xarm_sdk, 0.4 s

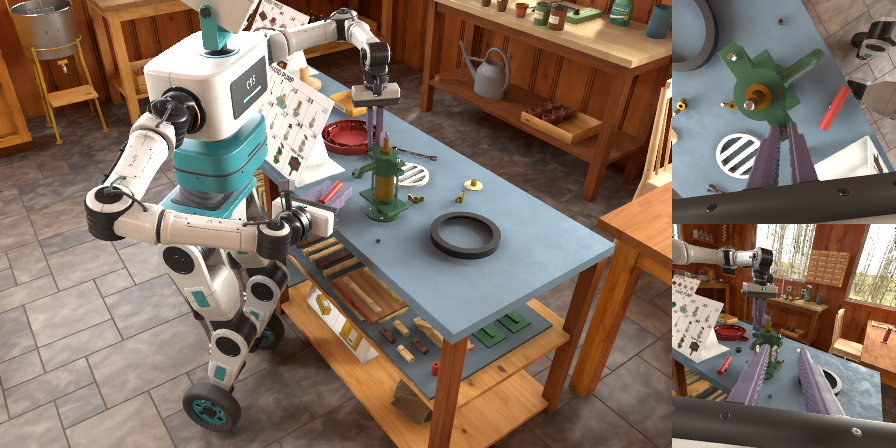R 444 -219 337, 16 98 -14, 99 -16 0, 40. L 410 236 223, 0 0 -100, -90 -45 0, 12. Base. Camera 785 -1251 1037, -26 77 -59, 95 31 -1
right.set_servo_cartesian([443.5, -218.8, 337.4, 178.4, -81.9, 82.2])
right.set_gripper_position(265)
left.set_servo_cartesian([409.6, 235.5, 222.7, 180.0, -0.1, -63.6])
left.set_gripper_position(80)
base.move(0.0, 0.0, 0.0)

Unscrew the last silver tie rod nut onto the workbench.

right.set_servo_cartesian([443.4, -219.0, 337.5, 178.2, -81.9, 82.3])
left.set_servo_cartesian([410.0, 234.7, 223.7, 180.0, -0.1, -9.9])
left.set_gripper_position(0)
